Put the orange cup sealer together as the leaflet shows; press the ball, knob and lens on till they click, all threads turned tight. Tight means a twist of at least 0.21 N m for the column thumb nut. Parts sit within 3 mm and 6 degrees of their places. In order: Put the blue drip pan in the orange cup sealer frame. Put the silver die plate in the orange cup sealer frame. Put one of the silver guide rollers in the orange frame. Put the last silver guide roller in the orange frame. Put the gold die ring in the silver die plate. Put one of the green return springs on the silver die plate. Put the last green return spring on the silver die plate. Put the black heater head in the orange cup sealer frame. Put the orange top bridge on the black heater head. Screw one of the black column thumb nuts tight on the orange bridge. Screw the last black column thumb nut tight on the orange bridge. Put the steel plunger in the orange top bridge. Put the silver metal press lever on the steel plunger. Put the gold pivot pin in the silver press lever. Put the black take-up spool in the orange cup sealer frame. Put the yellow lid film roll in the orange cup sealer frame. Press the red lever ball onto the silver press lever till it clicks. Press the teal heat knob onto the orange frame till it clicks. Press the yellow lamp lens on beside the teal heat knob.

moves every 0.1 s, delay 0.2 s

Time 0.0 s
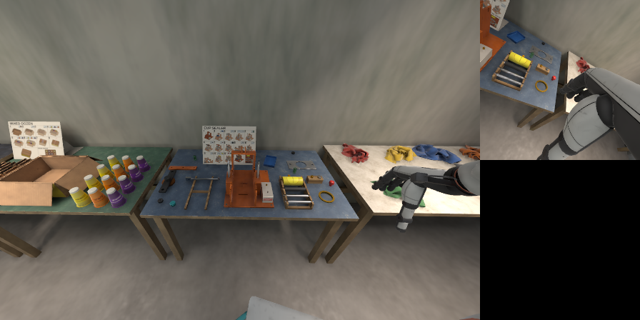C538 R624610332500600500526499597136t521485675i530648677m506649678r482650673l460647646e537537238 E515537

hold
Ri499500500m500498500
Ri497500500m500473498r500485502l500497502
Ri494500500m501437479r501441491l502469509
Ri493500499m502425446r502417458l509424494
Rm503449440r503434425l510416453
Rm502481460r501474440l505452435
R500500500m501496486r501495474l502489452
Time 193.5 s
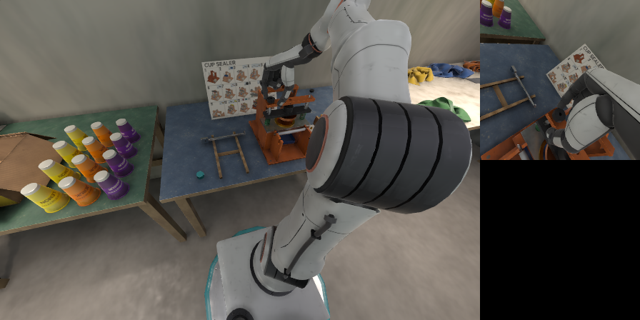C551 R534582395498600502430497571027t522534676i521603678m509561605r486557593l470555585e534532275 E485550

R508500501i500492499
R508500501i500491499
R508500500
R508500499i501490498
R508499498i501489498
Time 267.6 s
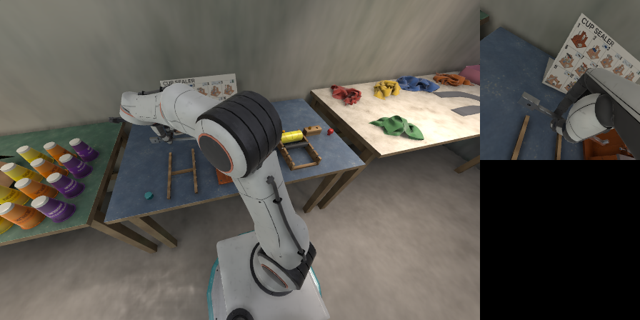C551 R418630391499600503501497600000t521554676i523578678m509563590r486559580l469559573e501541292 E485550

R518451512500518499500
R520453511500518499500
R525456511500518499500
R530459511500518499500
R535464508499518499500
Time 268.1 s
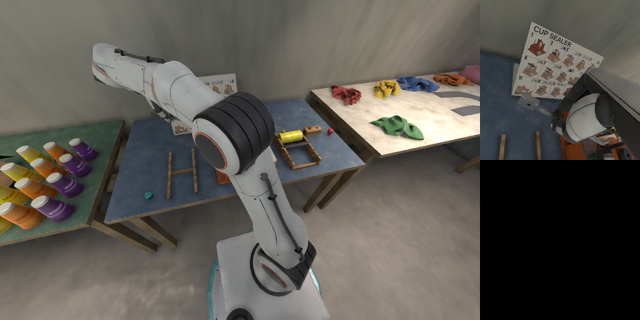C551 R426603397499600503534497594000t521554676i523578678m509564589r485561579l469559572e499543295 E485550

R539468506499518499500
R543475504500518499500
R547479501500518498500
R551483498499518498500
R553488495499518499500
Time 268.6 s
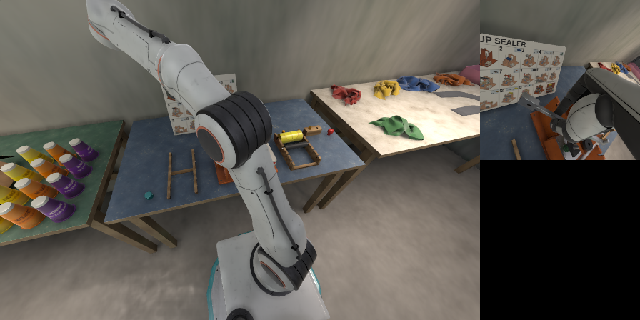C551 R444585401500600503563498578000t521554676i523578678m509564589r485561579l469559572e500544299 E485550

R553493493499518499500
R552497491499517498500
R549500490499516498500
R543501490499514498500
R536502491500512498500
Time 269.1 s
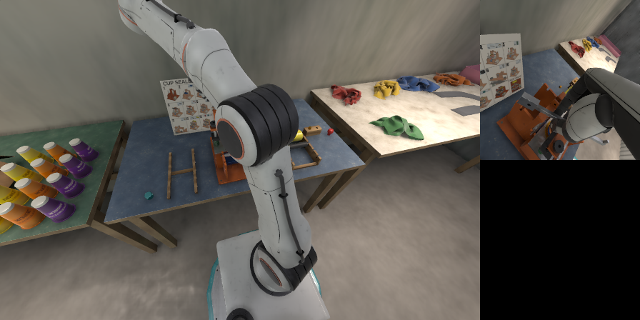C551 R471579398501600502585498553000t521554676i523578678m509564589r485561579l469559572e509539296 E485550

R531503492500511498500
R527503492499510498500
R523504493499510499500
R516508496499508499500
R510513497499506499500
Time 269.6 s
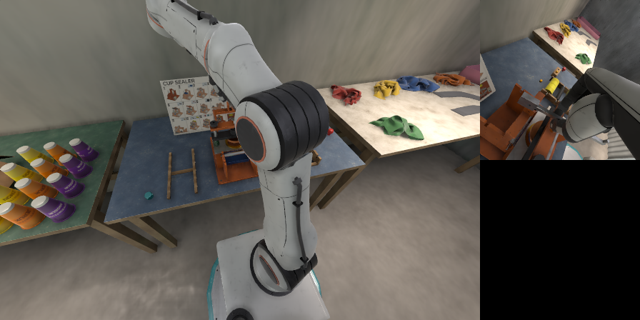C551 R490581394502600502594498533000t521554676i523578678m509564589r485561579l469559572e515537292 E485550

R504514498
R502512499
R501506499
R501501499
R501499499
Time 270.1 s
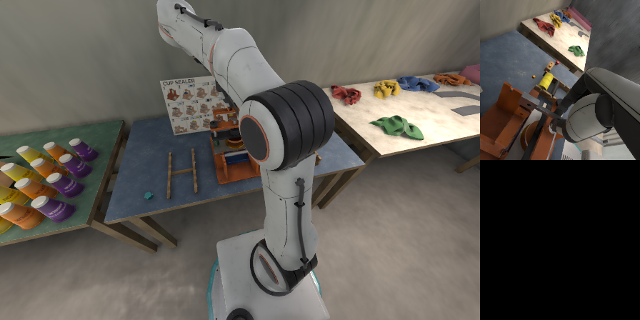C551 R494588393503600501597497525000t521554676i523578678m509564589r485561579l469559572e516536292 E485550

hold
hold
R501501499500502500500
R501503499499503500500
R501505499499504500500
R501504499499504500500
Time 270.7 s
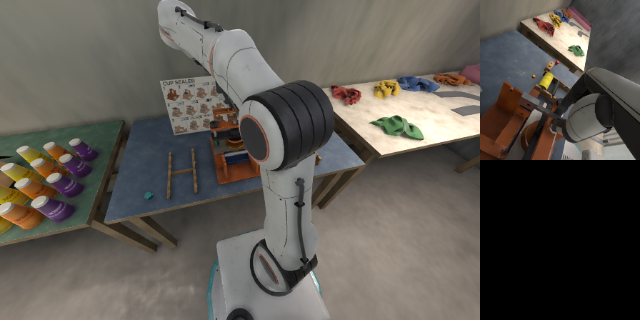C551 R494588392503600501597497523000t521554676i523578678m509564589r485561579l469559572e516537292 E485550

R501504498
R501503499500501500500
R501503499500501500500
R501503499
R501504499
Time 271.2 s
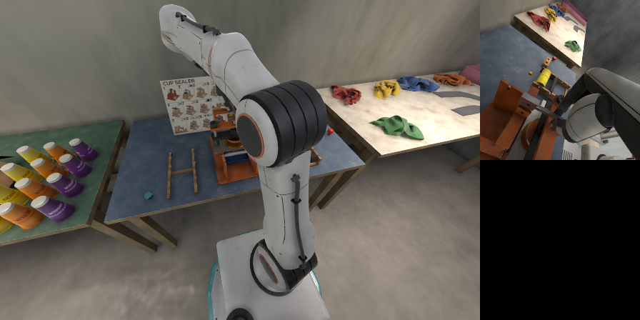C551 R494591392503600499598497518000t521554676i523578678m509564589r485561579l469559572e515537294 E485550

R501503499
R501503499
R501503499
R501503499
R501503499
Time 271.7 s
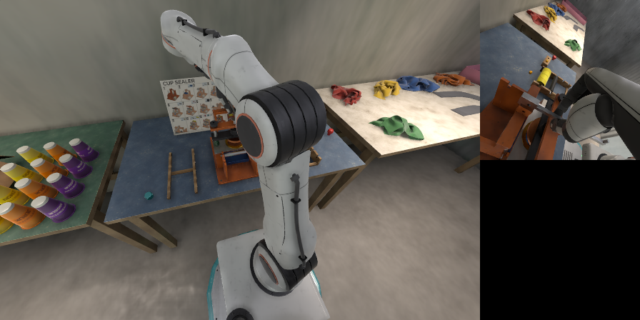C551 R494593392503600499598497518000t521554676i523578678m509564589r485561579l469559572e515537294 E485550

R501503499
R501503499
R501503499
R500503499
R500503500
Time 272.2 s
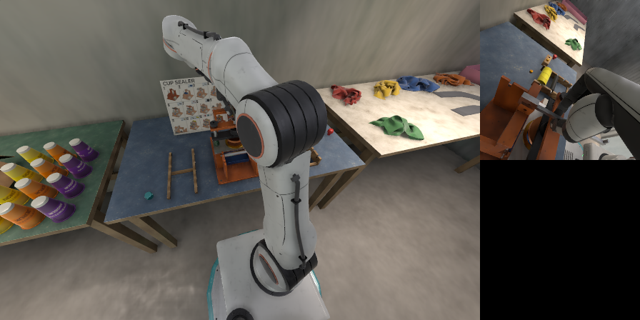C551 R494596392503600499598497518000t521554676i523578678m509564589r485561579l469559572e515537294 E485550

R501503500
R502503499
R501503499
R501501499
hold
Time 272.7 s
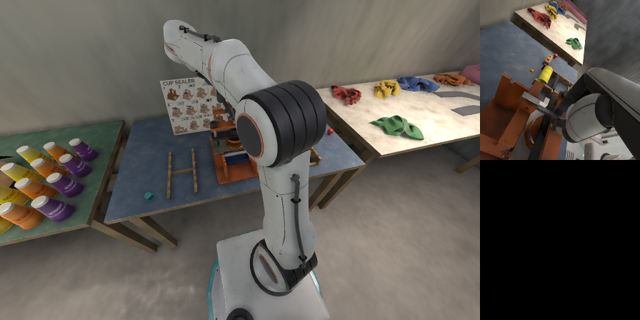C551 R494598392503600499598497518000t521554676i523578678m509564589r485561579l469559572e515537294 E485550

hold
R501499499t501505499i501495499
Rt501500500i500499500
Rt500499500i500501500
Rt500498500i500501500
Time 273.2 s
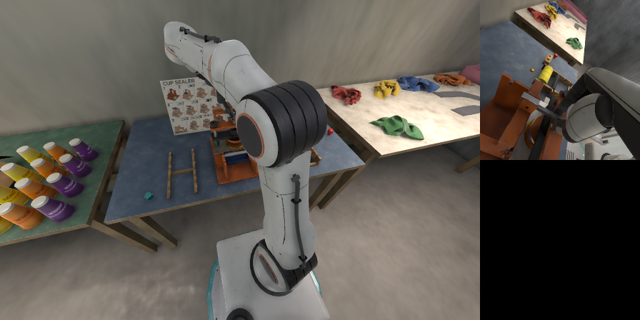C551 R494599392503600499598497518000t521554676i523578678m509564589r485561579l469559572e515537294 E485550

Ri500502499
Rt500498500i499503500
Rt500492500i498509500m500499506r500498505l501498503
Rt500486500i498514500l500498504
Ri499512500m500496507r500497509l501497508
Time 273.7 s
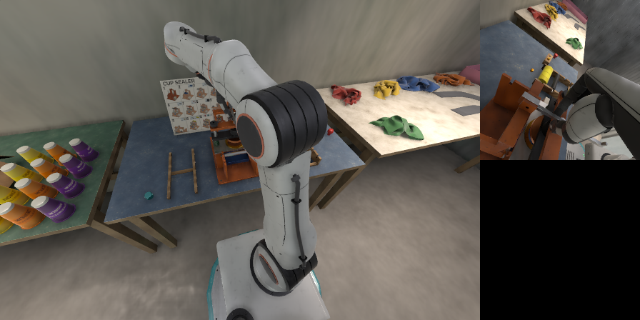C551 R494599392503600499598497518000t521551676i523581678m509564589r485561579l469559572e515537294 E485550

Rm499499508r500499506l501499505
Ri500503500m499500507r500500505
Rm499502505r500500503l501500502
Rm500500503r500500503l500500502
Rm500501503r500500503l500500502
